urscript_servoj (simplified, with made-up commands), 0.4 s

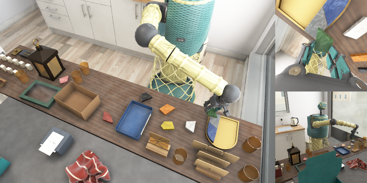R joints 108 -2 67 79 128 83 53, 666 237 109, -30 -9 -95, 29 -96 0, 46. Torso joints 572. Base. Camera 1332 -11 1002, -60 -17 -78, -25 97 -2
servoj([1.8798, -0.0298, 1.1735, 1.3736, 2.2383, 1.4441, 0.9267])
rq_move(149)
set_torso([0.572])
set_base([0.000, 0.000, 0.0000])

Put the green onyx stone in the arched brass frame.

servoj([1.8344, -0.1979, 1.1669, 1.1490, 2.3154, 1.3731, 1.2304])
rq_move(172)
set_base([0.000, 0.000, 0.0001])
